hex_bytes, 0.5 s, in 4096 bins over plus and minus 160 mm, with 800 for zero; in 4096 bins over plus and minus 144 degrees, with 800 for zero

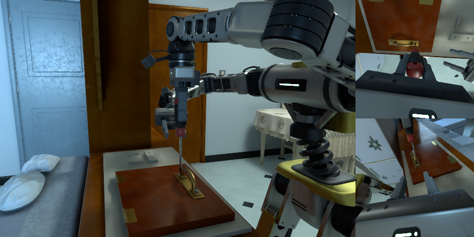R -8 184 762, 16 41 -90, -98 0 -17, 45. L 8 101 622, 0 100 0, -14 0 99, 33. Base. Camera 298, 0 17 98, 100 0 0

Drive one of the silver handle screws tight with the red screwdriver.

8008008008008008009667FD7F97A77FC7FD777FFB800800800
